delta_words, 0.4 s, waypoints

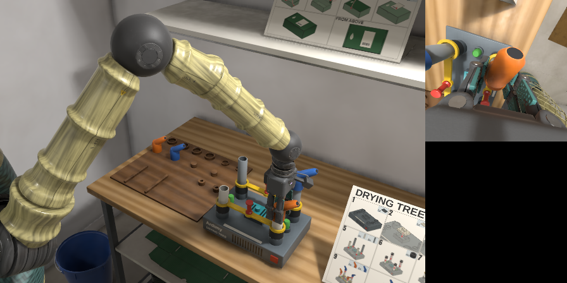R 193 807 882, 1 100 0, -58 1 -81, 38. Camera 988, 0 54 84, 100 0 0

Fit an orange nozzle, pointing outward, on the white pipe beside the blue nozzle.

R down 5 near 1 tipaway 0 close 8
